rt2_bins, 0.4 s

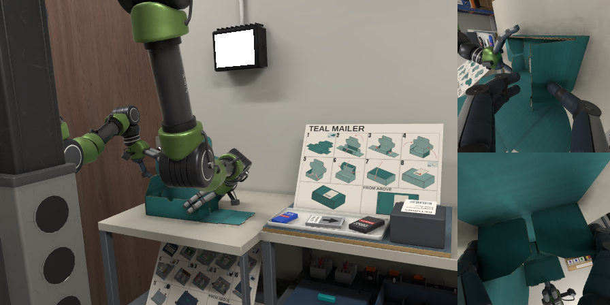R 537 27 32, -13 74 -67, -99 -3 16, 126, tips 0 -90 136, 12 88 138, -12 87 138. L 529 189 137, 13 -69 -71, 7 72 -69, 43, tips 0 30 145, 12 -30 147, -12 -29 147. Base. Camera -515 -709 418, 85 50 -16, 50 -87 -6

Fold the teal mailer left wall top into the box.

0 128 128 128 128 128 128 0 128 128 128 128 127 129 128 131 126 131 201 128 135 129 129 183 128 128 128 128 130 128 128 131 128 128 128 128
